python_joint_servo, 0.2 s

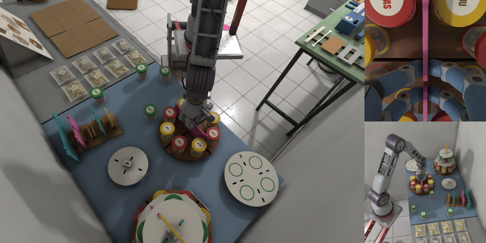R joints 13 29 117 1 33 41, 760 -105 885, 1 0 -100, 58 -81 0, 0, tips 18 -7 146, 18 8 146, -18 7 146, -18 -8 146. Torso joints 399. Base. Camera 1125 -220 1543, -48 11 -87, 10 99 7
arm.servo_j([0.221, 0.513, 2.046, 0.011, 0.577, 0.721])
arm.gripper.move(0.000)
arm.move_thumb(0.018, -0.007, 0.146)
arm.move_index(0.018, 0.008, 0.146)
arm.move_middle(-0.018, 0.007, 0.146)
arm.move_ring(-0.018, -0.008, 0.146)
torso.move(0.399)
base.move(0.000, 0.000, 0.000)

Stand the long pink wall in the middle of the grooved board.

arm.servo_j([0.222, 0.513, 2.047, 0.012, 0.575, 0.719])
arm.gripper.move(0.001)
arm.move_thumb(0.018, -0.008, 0.146)
arm.move_index(0.018, 0.009, 0.146)
arm.move_middle(-0.018, 0.008, 0.146)
arm.move_ring(-0.018, -0.010, 0.146)
